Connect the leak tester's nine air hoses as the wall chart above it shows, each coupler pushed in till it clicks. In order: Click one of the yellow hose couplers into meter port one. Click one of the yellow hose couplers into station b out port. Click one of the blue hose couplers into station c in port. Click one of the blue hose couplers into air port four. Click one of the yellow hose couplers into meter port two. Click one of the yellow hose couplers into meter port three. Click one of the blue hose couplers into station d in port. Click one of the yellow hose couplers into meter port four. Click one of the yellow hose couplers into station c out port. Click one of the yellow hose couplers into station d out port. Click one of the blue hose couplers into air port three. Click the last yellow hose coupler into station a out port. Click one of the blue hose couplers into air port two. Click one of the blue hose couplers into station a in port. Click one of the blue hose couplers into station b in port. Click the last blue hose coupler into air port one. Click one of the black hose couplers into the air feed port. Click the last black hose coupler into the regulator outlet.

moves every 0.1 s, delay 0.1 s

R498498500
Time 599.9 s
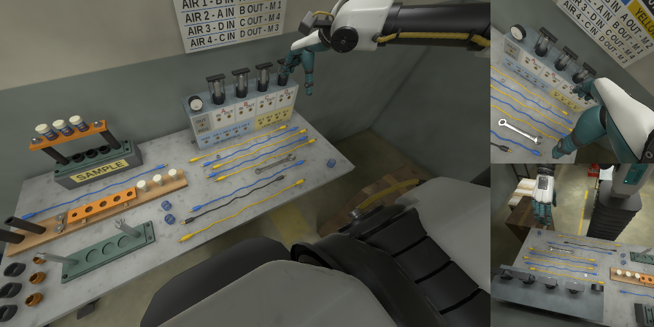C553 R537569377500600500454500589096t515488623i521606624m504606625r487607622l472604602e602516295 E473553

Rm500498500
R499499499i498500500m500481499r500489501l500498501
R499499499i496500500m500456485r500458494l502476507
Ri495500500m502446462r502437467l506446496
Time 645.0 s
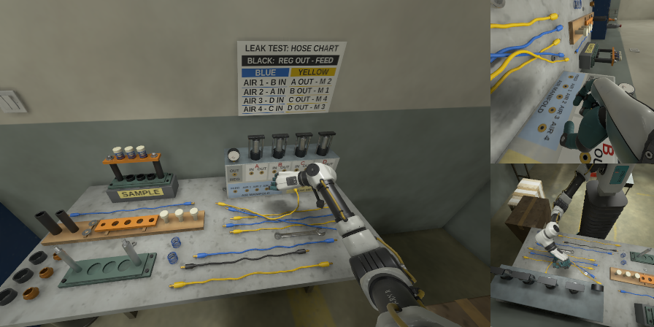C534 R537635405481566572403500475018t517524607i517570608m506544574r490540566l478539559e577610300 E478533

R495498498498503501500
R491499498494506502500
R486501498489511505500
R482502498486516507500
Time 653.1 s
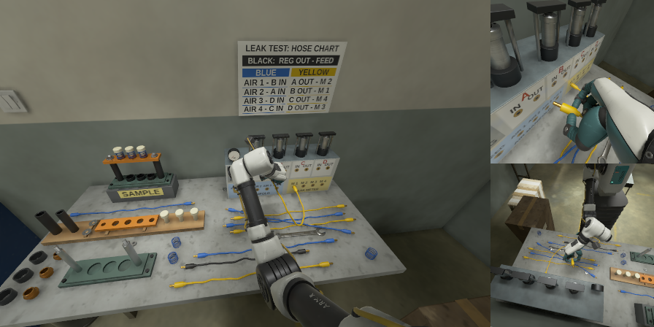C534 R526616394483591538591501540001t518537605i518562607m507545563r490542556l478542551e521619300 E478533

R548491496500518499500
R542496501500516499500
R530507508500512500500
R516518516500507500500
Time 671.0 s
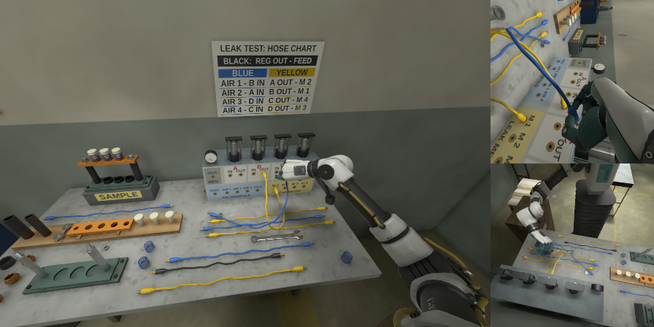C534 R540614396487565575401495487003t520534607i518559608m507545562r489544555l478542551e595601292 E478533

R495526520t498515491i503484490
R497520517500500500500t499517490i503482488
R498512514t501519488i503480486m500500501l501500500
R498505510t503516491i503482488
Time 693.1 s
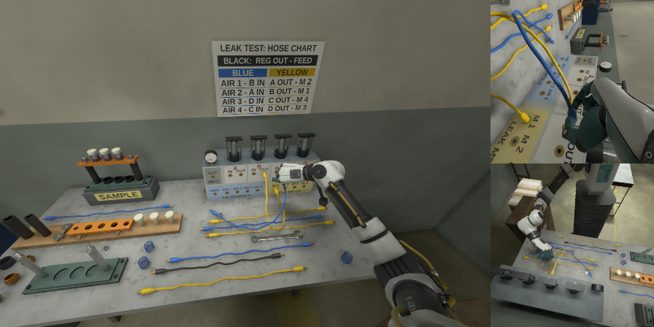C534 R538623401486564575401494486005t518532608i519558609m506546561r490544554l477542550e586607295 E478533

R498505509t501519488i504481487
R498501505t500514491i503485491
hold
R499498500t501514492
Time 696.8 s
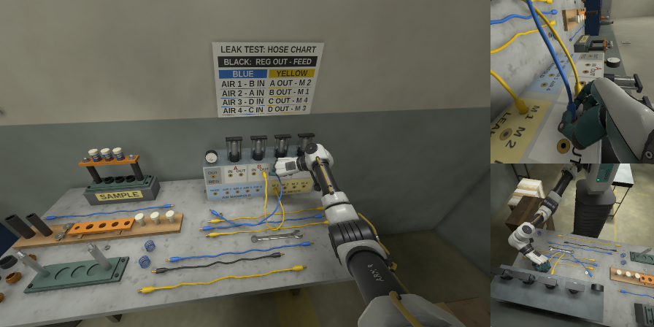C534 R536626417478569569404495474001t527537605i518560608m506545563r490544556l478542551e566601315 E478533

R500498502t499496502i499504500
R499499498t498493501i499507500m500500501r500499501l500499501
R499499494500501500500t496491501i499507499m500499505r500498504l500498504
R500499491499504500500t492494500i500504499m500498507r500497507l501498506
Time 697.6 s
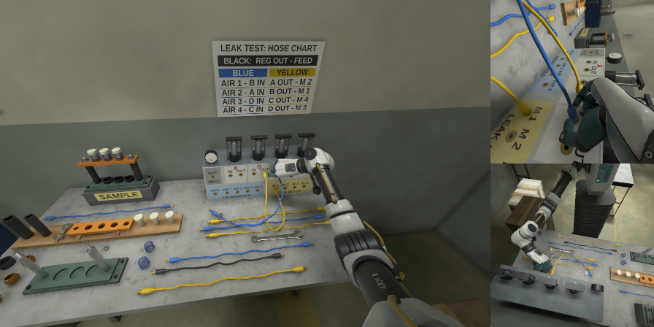C534 R537627414484570570402495483014t519527606i517568607m506543572r490541562l479538557e569605308 E478533

Rm500500501r500500502l500500501
Rr500500502l500501501
Rt499500500
Rl500501501
R499497498l500500501
R498497498
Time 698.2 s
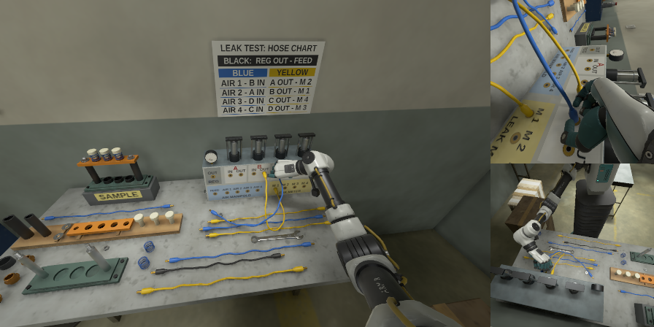C534 R537627413487570570401495487014t517527606i517567608m506544574r490540566l479539559e570607307 E478533

R498497498t500505500i500495500
hold
Ri501495500
Ri501495500
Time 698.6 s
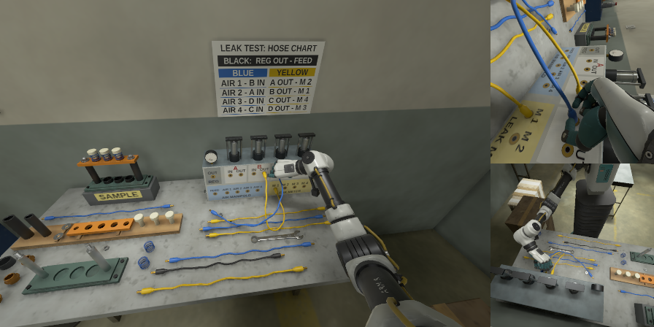C534 R536627413487570570401495487009t517530606i518564608m506544574r490540566l478539560e570607307 E478533

Rt500496500i501495500
Rt500496500i500495500
Rt501504499i501496498
Rt502516494i503488492m500500498r500501498l500500498
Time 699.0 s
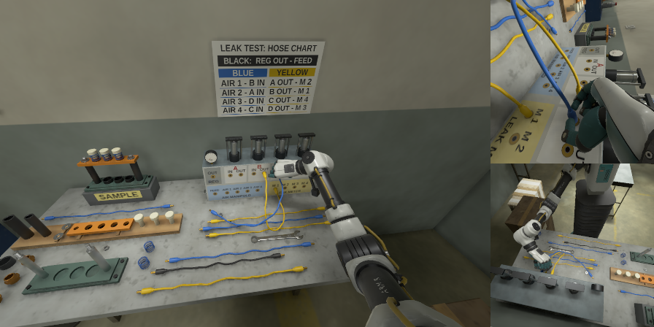C534 R536627412487570570401495487008t517528606i518558608m506544574r490540566l478539560e570607307 E478533

Rt503525487i504481485m500500497r500500497l501500497
Rt503525485i502478483m500500497r500500497
Rt503526483i499477483m500500497r500500497l501501497
Rt505526483i503476482m500500497r500500497
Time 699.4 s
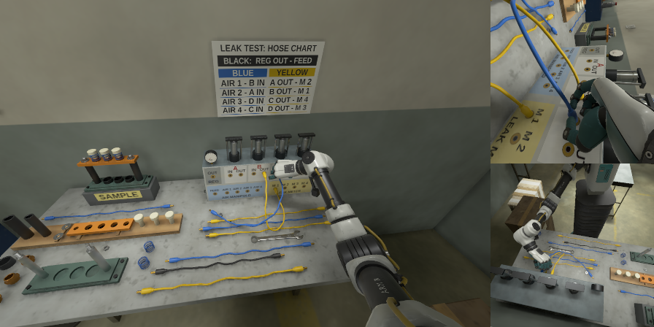C534 R536627412487571570401495487004t516532607i521558608m507544571r490540563l479539557e570607307 E478533

Rt505526482i505476481m500500497r500500497l501500498
Rt505526481m500500497r500500497l500500498
R500497501
Rm500500497r500501497l500500498
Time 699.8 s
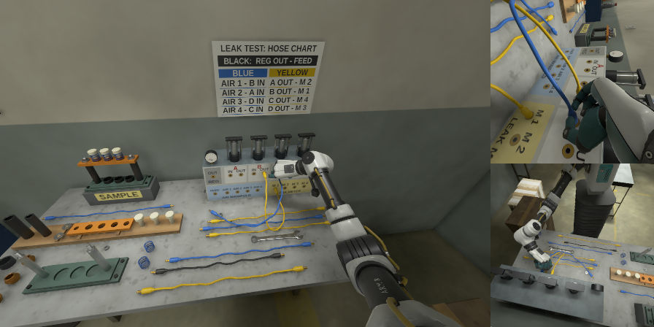C534 R536627412487571570401495487004t517532608i519558608m507544567r490540560l479540554e570607307 E478533

R500497502
R500496505500499500500t503526480m500501497l500501498
R500496509500497500500
R500495512500495500500i505476482r500501499
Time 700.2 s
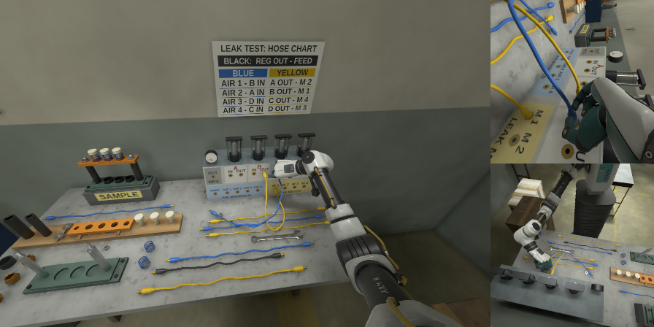C534 R536627413486571569401495486004t519532608i519558608m507544564r490541557l479540552e570607308 E478533

R500496514501494500500
R499496516501494500500
R499496516501495500500t497525483r499502499l500501500
R499496514
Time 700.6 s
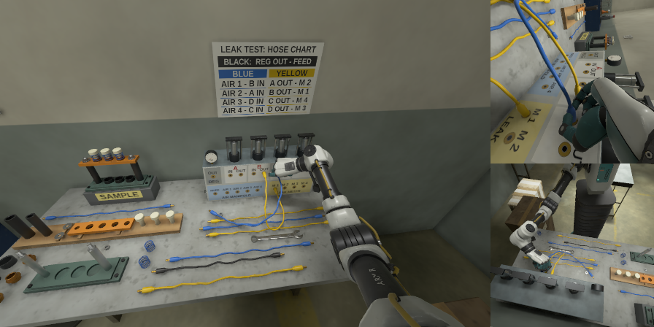C534 R536626416480571568403495477003t525534606i519559608m507545563r490541556l478541551e566602314 E478533

R499496512
R499496511
hold
R500496508
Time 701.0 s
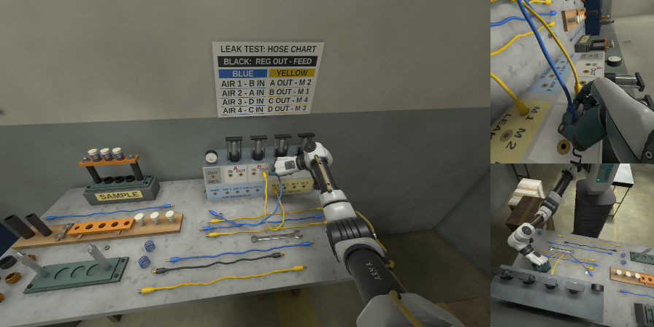C534 R536626417478571567404494474002t526535605i519558608m507545563r490543556l478542551e564600316 E478533

hold
hold
R500497505
R500497501
R500498497
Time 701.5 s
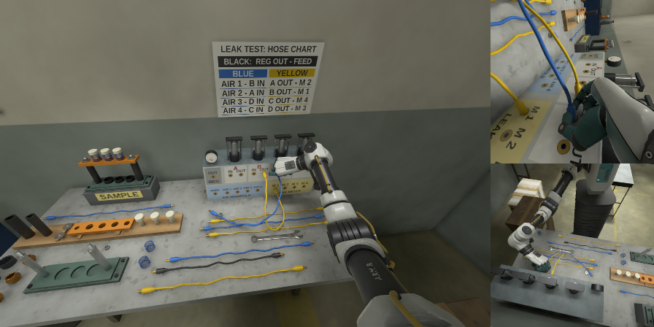C534 R536626417478571567403495475002t526535605i519559608m507545563r490543556l478542551e565600315 E478533

R500498494
R500498494
Rt497522485i505476482
Ri506476481
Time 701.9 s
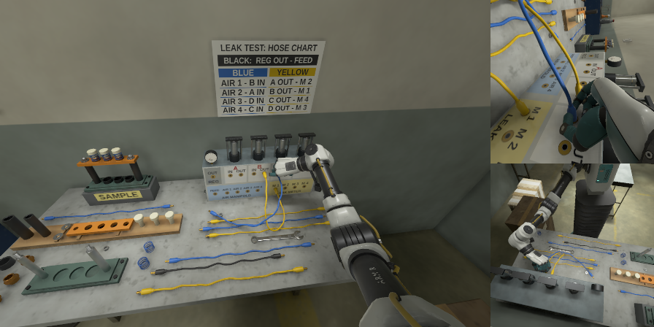C534 R536627415479570568403495475002t524535606i518559609m507545563r490543556l478542551e567602312 E478533

Rt498524483i506475480
hold
Rt498513493i503486491
Rt500499500i500499500
Rt500498500i500502500
Rt500496500i499504500
Rt499493501i499508499m500499503r500499502l500499501
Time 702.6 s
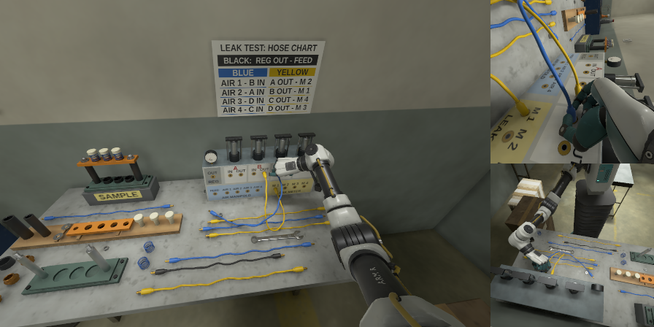C534 R536626414479571568403495475005t524533607i518560610m507545563r490543556l478542551e567602312 E478533

Rt495492501i499507498m500499506r501497503l500500503
Rt495497500i500503499m500500506r500499505l500499503
Rt496501499i500500499m500500506r500499504l501498506
Rm500500505
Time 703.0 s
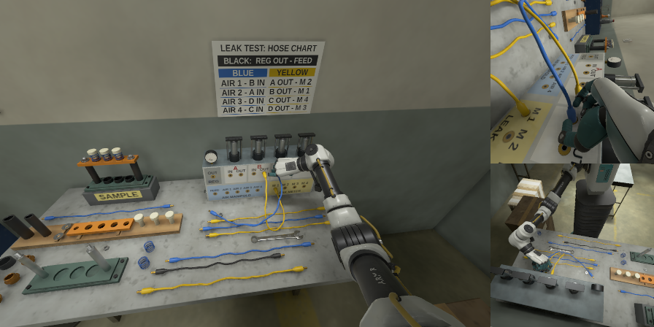C534 R536626415479571568403495475016t520525607i517567608m507544568r490541559l478541554e567602312 E478533

Rm500500504r500500502l500500503
R499498498t499501500r500500502l500500502
Rr500500502
Rr500500502
Rr500500502l501500501
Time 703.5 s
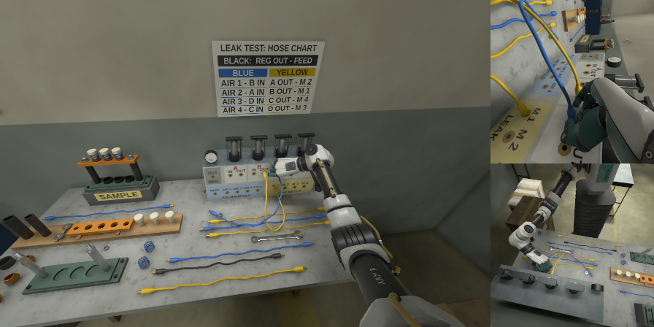C534 R536626414479571568403495475013t518528607i517567608m507544574r490541564l478539559e567602312 E478533

R500495497r500500502
R500490495
R501482490
R501476485t499496500i499504500
R502468478
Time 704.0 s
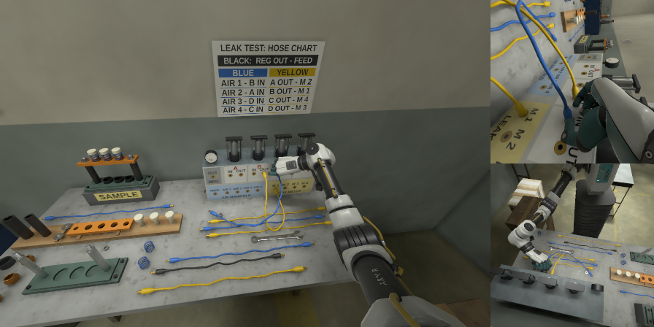C534 R536623413479571568403495475013t517528607i517567608m507544574r490541566l479539560e569602311 E478533

R503465471i500503500
R504470463
R504480458
R503489463
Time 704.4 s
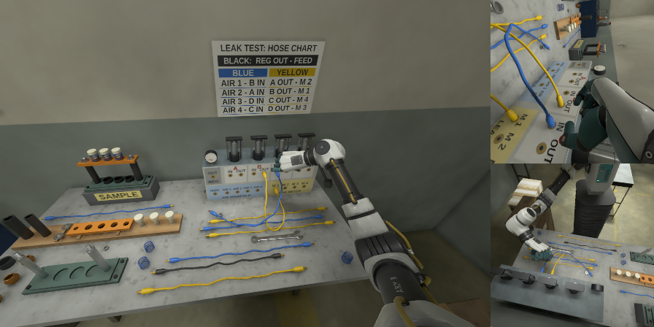C534 R538611402479570568403495476018t517524607i517570608m507544574r490541566l479539560e582601304 E478533

R502495472
R500498485
R499499494
hold
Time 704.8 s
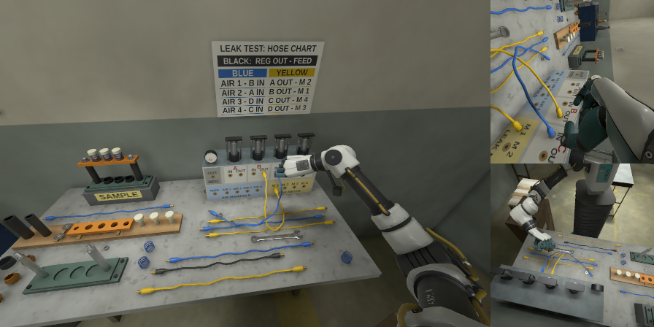C534 R539609391479570568403495475018t517524607i517570608m507544574r490541566l479539560e597595295 E478533

hold
hold
B501503500
B505511500
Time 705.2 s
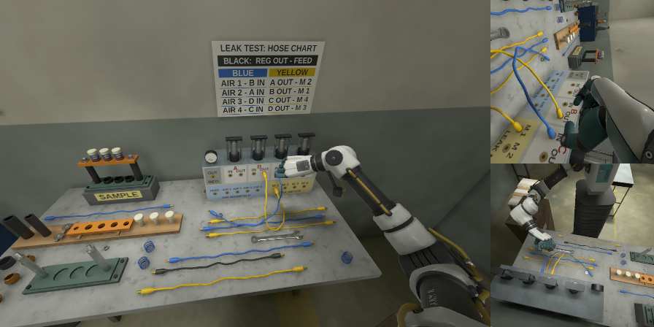C534 R539609391479571568403495475018t517524607i517570608m507544574r490541566l479539560e597595294 E478533

B511522500
B516533500
B521543500
B525551500
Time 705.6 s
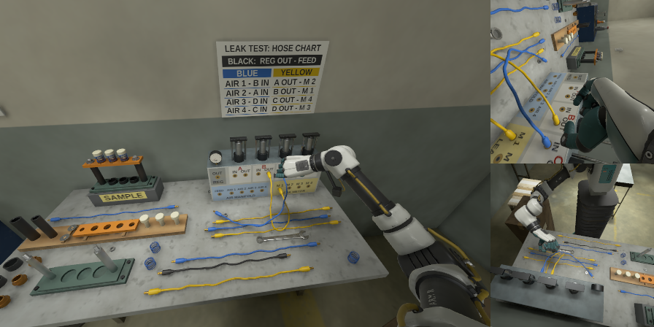C534 R537609391479570568403494475018t517524607i517570608m507544574r490541566l479539560e594595295 E478533

B527554500
B528557500
B527557500
B525553500
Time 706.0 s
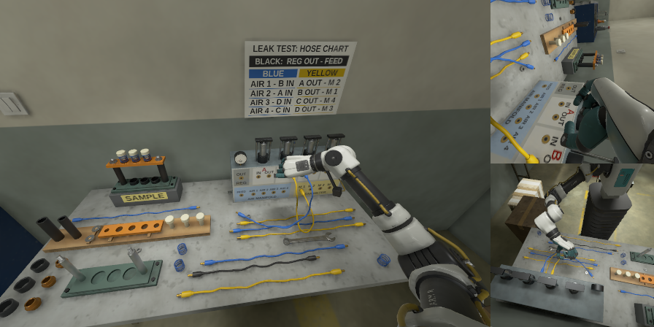C534 R539609391479570568403495475018t517524607i517570608m507544574r490541566l479539560e597595294 E478533

B523548500
B519539500
B515530500
B509518500
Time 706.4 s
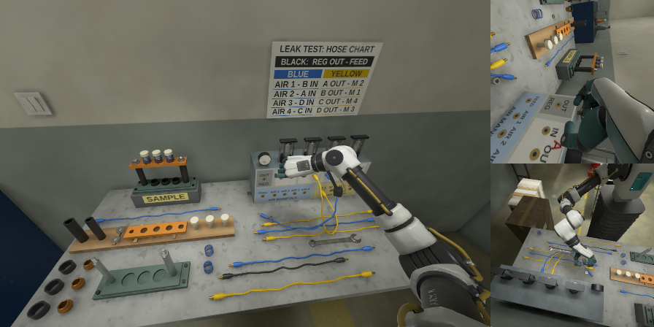C534 R540609391479571568403495475018t517524607i517570608m507544574r490541566l479539560e599595294 E478533

hold
hold
B500500500
R499500498498503500500
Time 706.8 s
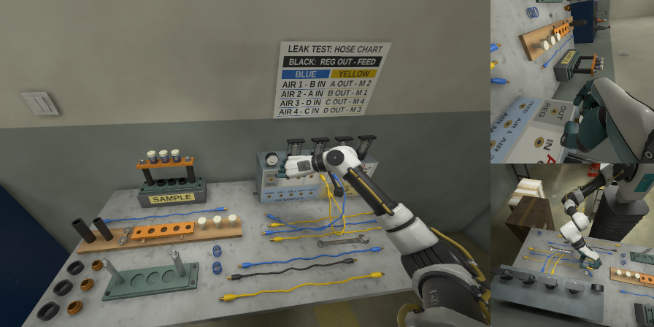C534 R540609391479571568403495475018t517524607i517570608m507544574r490541566l479539560e599594294 E478533

R493501498496507500500
R494505497492514500500
R498509496488520500500
R499511495486523500500
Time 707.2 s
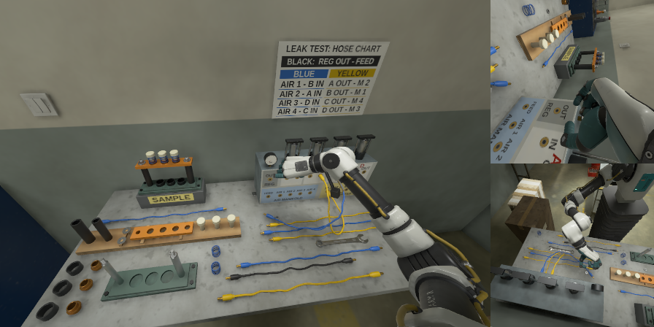C534 R539611390485574565401493485018t517524607i517570608m507544574r490541566l479539560e597597294 E478533

R499512495486524500500
R499512496486525500500
R499512496486524501500
R498512496486525503500
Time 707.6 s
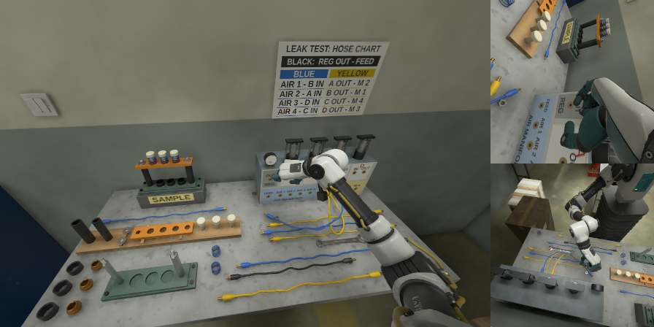C534 R540617389504586551402494519018t517524607i517570608m507544574r490541566l479539560e589605294 E478533

R498512496486525504500
R499512496486525506500
R500512495488525507500
R500512495489525508500
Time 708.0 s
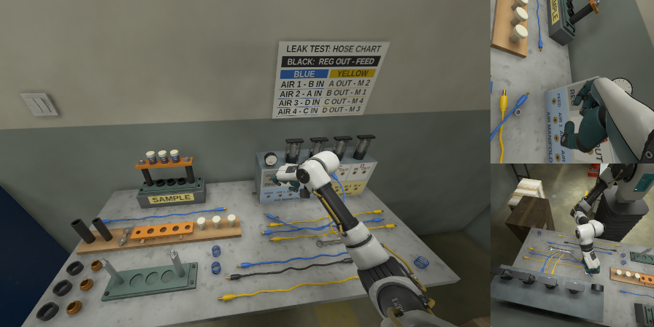C534 R540623386513595529415496552018t517524607i517570608m507544574r490541566l479539560e580612295 E478533

R500512495489525509500
R499512495490525511500
R499513494491525511500
R499513494492525512500
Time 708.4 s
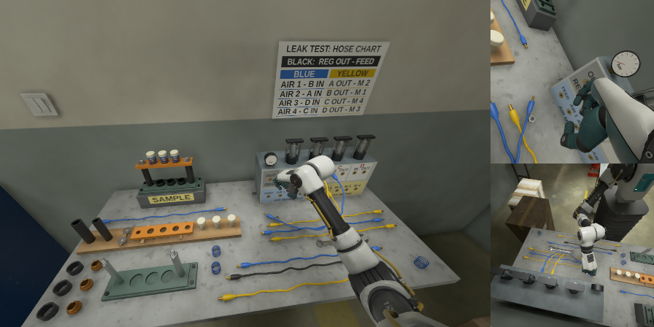C534 R540628384507599510439496579018t517524607i517570608m507544574r490541566l479539560e576616294 E478533

R500512494493524513500
R500511495495524513500
R500511495496524513500
R499512494497525514500
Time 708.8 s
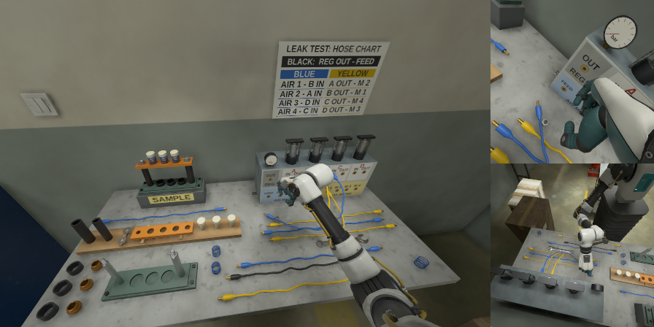C534 R540634382491600500470497595018t517524607i517570608m507544574r490541566l479539560e576619290 E478533

R499513494499525514500
R499513494501525514500
R499512494502525514500
R499512494503525515500
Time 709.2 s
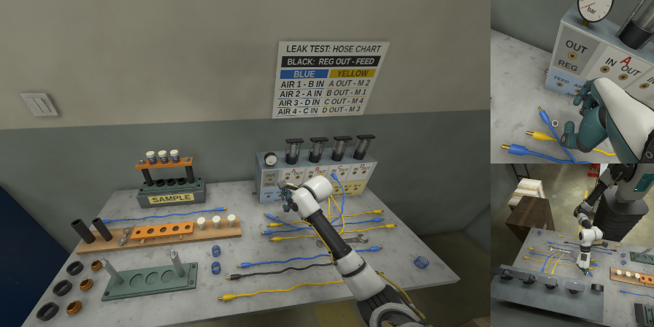C534 R539640380472596504505497600018t517524607i517570608m507544574r490541566l479539560e578622282 E478533

R499512494503524514500
R498514493503524513500
R498514494503522512500
R498513495503516509500
